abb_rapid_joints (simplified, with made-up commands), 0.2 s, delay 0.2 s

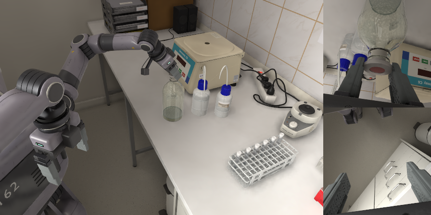R joints 138 1 -87 84 -42 97 -93, 275 47 314, 0 0 -100, 0 100 0, 94. L joints 47 113 -31 105 -98 83 -127, 335 629 235, 34 45 -83, -79 61 0, 42. Torso joints 370. Camera 611 -214 778, -28 72 -64, 93 37 0
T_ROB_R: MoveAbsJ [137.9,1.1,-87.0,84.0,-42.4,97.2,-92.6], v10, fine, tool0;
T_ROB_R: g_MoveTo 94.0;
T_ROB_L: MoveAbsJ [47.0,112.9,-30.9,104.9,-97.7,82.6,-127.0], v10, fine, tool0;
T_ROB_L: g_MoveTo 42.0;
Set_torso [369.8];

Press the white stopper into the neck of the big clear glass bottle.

T_ROB_R: MoveAbsJ [137.8,0.6,-87.1,83.3,-42.5,97.4,-92.8], v20, fine, tool0;
T_ROB_L: MoveAbsJ [47.8,113.4,-35.2,106.2,-98.4,79.4,-125.7], v100, fine, tool0;
T_ROB_L: g_MoveTo 32.0;
